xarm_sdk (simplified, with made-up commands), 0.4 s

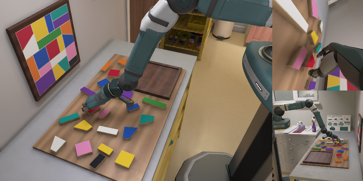R 719 -54 51, 41 -52 -75, 79 62 0, 35, tips 15 12 124, 15 81 125, 6 44 74. Base. Camera 492 621 746, 3 -75 -66, -100 -5 0
arm.set_servo_cartesian([718.5, -54.1, 50.6, 179.6, 41.2, 127.7])
arm.set_gripper_position(312)
arm.move_thumb(15.3, 12.1, 124.4)
arm.move_index(15.2, 81.2, 125.4)
arm.move_middle(6.2, 43.5, 74.5)
base.move(0.0, 0.0, 0.0)

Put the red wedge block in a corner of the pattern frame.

arm.set_servo_cartesian([718.4, -54.9, 41.3, 179.5, 41.0, 127.6])
arm.set_gripper_position(315)
arm.move_thumb(15.3, 11.6, 124.4)
arm.move_index(15.2, 81.4, 125.4)
arm.move_middle(6.2, 43.5, 74.6)
